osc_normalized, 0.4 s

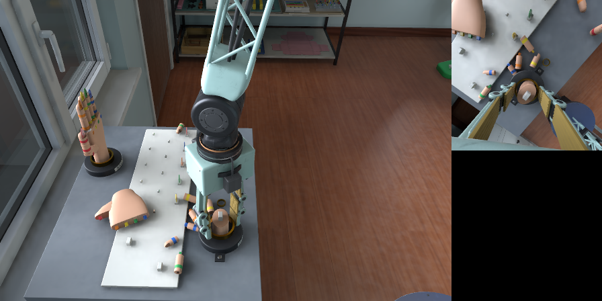R 760 -119 835, 0 0 -100, -86 -51 0, 65. Base. Camera 741 404 1544, 1 -74 -67, -100 -2 1

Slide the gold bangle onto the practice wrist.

[-0.001, 0.000, -0.048, 0.000, 0.000, 0.000, 0.37, 0.000, 0.000, 0.000]
